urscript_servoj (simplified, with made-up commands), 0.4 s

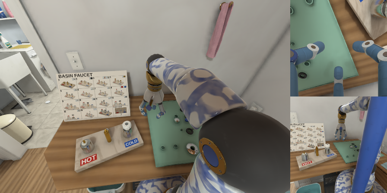R joints 12 -3 19 103 2 80 -30, 401 49 160, 0 1 -100, 81 59 1, 56, tips 0 -36 147, 31 18 147, -31 18 147. Torso joints 374. Base. Camera 25 139 570, 77 -11 -62, -14 -99 0
servoj([0.2070, -0.0540, 0.3242, 1.7991, 0.0293, 1.3916, -0.5187])
rq_move(155)
set_thumb([0.000, -0.036, 0.147])
set_index([0.031, 0.018, 0.147])
set_middle([-0.031, 0.018, 0.147])
set_torso([0.374])
set_base([0.000, 0.000, 0.0000])

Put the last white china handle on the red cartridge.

servoj([0.3406, 0.0169, 0.1668, 1.7854, 0.0008, 1.3422, -0.6187])
set_middle([-0.032, 0.018, 0.147])
set_base([0.000, 0.000, -0.0001])
